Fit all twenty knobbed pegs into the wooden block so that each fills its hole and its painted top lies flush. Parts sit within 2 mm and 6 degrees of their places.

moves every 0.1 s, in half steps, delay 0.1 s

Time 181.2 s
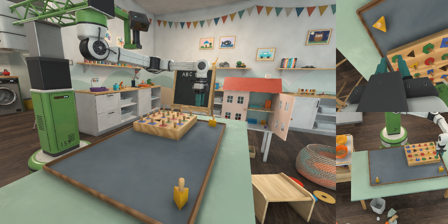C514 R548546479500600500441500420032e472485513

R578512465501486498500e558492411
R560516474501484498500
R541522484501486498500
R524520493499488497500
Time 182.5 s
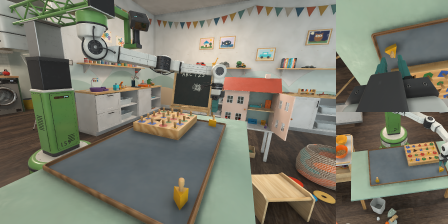C514 R567555471500600500456500410032e487486489

R497538501502500501484
R499530502
R500520500
R500508500
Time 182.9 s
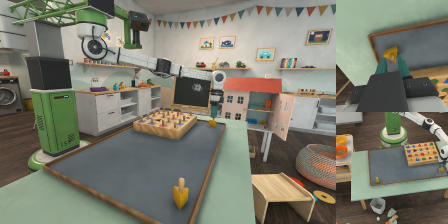C514 R567562471500600500456500410032e487491487

hold
hold
R500498500500500500484
hold
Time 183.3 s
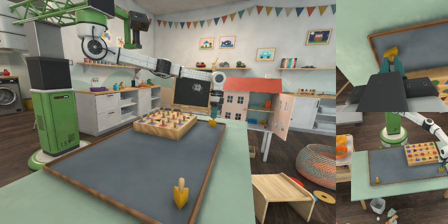C514 R567563471500600500456500410013e487491486

hold
hold
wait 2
R500482500
R500462500
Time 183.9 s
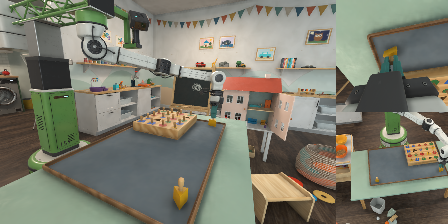C514 R567563471500600500456500410012e487491486

R499438502
R494424499
R472418494
R447422489
